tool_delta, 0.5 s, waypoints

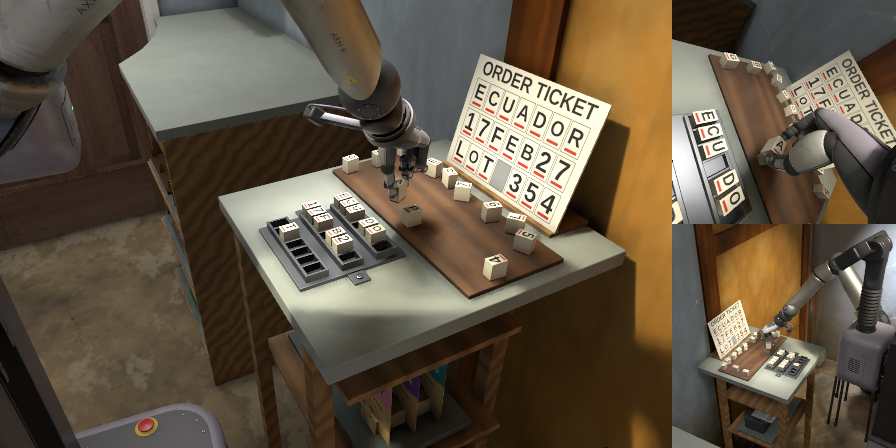R 81 387 677, 0 100 1, 60 -1 80, 11, tips 13 23 105, 12 55 105, 6 37 56, -8 35 50. Base. Camera 1261, -1 55 83, 100 2 0

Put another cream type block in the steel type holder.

R534456509501499552489t500507498i501493498m500499501r500500501 B500500500
